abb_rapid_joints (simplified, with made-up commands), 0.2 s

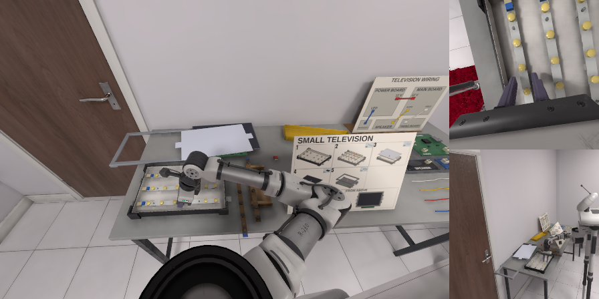R joints 73 75 -97 136 81 -74 -16, 585 65 36, 8 37 -93, 98 -20 0, 30. Torso joints 632. Base. Camera 248 -20 625, 68 -18 -72, -25 -97 0
MoveAbsJ [73.0,75.5,-97.1,135.9,80.8,-74.4,-16.1], v10, fine, tool0;
g_MoveTo 29.7;
Set_torso [631.6];
Set_base [0.0,0.0,0.0];

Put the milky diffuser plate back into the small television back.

MoveAbsJ [71.5,78.2,-90.9,136.1,85.5,-77.3,-14.9], v200, fine, tool0;
g_MoveTo 57.7;
